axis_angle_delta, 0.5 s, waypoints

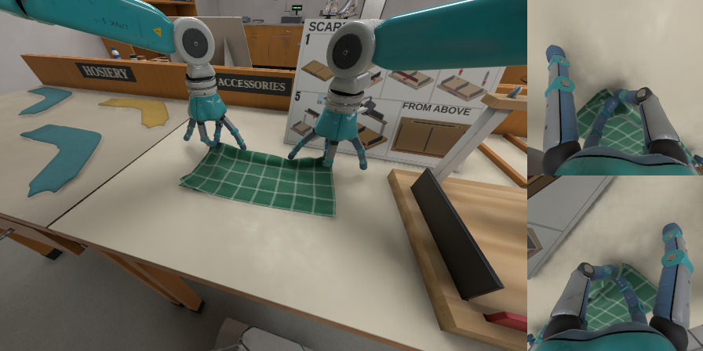R 505 -28 23, 1 -2 -100, -100 -2 -1, 0, tips 0 -8 121, 80 0 120, 0 4 118, -80 0 120. L 502 256 25, -1 0 -100, 100 0 -1, 0, tips 0 9 121, 84 0 118, 0 -3 117, -80 0 120. Base. Head 16 43. Camera 156 23 277, 70 20 -68, 28 -96 0

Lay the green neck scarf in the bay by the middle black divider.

right gripper: 2.9; thumb: 0.0 -1.2 0.3; index: 1.6 0.0 -1.1; middle: 0.0 1.6 0.5; ring: -1.6 0.0 -1.1
left position: 0.0 0.0 0.0; gripper: 3.0; thumb: 0.0 1.3 0.3; index: 1.3 0.0 -1.0; middle: 0.0 -1.9 0.6; ring: -1.6 0.0 -1.0
base: 0.0 0.0 0.0
head: -0.2 -0.1
